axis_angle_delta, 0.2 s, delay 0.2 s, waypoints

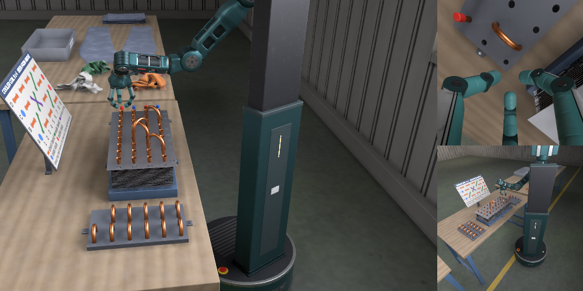R 360 431 132, 16 -4 -99, -94 30 -16, 29, tips 0 -23 152, 20 12 152, -20 11 152. Base. Camera -1284 1243 869, 68 -57 -46, -62 -78 3

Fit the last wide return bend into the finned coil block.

position: 3.2 -3.4 -2.7; rotation: 0.13 0.97 0.20 1.6; gripper: 3.0; thumb: 0.0 0.0 0.0; index: 0.1 0.1 0.0; middle: 0.0 0.0 0.0
base: 0.0 0.0 0.0
